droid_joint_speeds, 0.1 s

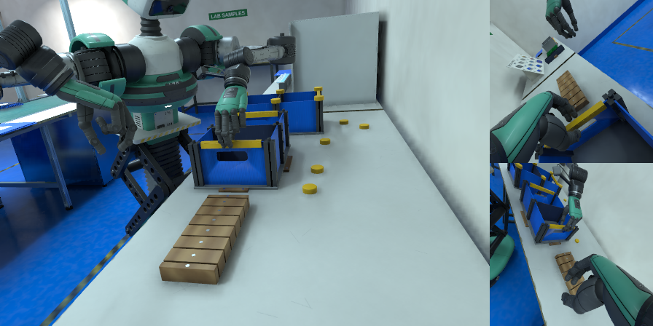R joints 109 87 -89 96 123 -81 -57, 446 -386 1008, -1 -1 -100, 38 92 -1, 21, tips 15 28 125, 24 64 126, 7 65 125, -10 40 66, -21 39 60. L joints 96 28 -88 107 74 -53 21, 460 -90 931, 3 -4 -100, -47 88 -5, 21, tips 15 -29 125, 24 -65 125, 7 -65 126, -10 -41 62, -22 -40 56. Torso joints 216. Base. Camera 1079 -660 1184, -66 66 -35, 73 68 -10

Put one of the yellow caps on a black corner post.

[0.00, 0.00, 0.00, 0.00, 0.00, 0.00, 0.00, 0.77, 0.000, 0.000, 0.000, 0.000, 0.000, 0.000, 0.000, 0.000, 0.000, 0.000, 0.000, 0.000, 0.000, 0.000, 0.000, 0.14, 0.01, 0.14, -0.09, 0.15, -0.18, 0.04, 0.78, 0.000, 0.000, 0.000, 0.000, 0.000, 0.000, 0.000, 0.000, 0.000, 0.001, 0.004, 0.017, 0.005, 0.008, 0.011, 0.000, 0.000, 0.000, 0.00]
